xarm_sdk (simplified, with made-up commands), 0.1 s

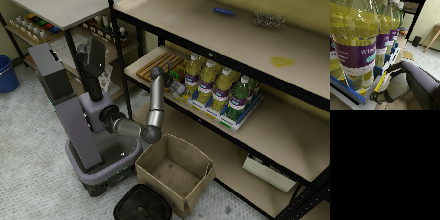R 439 -257 670, 53 21 -82, 27 -96 -7, 39, tips 13 4 105, 12 75 106, 5 38 54, -8 35 48. Base. Camera -167 -947 1521, 39 55 -74, 82 -58 0
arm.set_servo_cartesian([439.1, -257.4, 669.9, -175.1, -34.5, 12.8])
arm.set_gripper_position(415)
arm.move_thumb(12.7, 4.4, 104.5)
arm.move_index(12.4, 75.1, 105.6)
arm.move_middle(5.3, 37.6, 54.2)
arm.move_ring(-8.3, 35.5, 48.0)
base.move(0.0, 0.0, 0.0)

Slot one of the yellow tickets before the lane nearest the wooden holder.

arm.set_servo_cartesian([439.4, -259.5, 668.3, -175.2, -34.5, 12.8])
arm.set_gripper_position(251)
arm.move_thumb(11.7, 10.4, 104.5)
arm.move_index(13.4, 68.1, 105.6)
arm.move_middle(5.4, 37.7, 54.1)
arm.move_ring(-8.3, 35.5, 47.9)
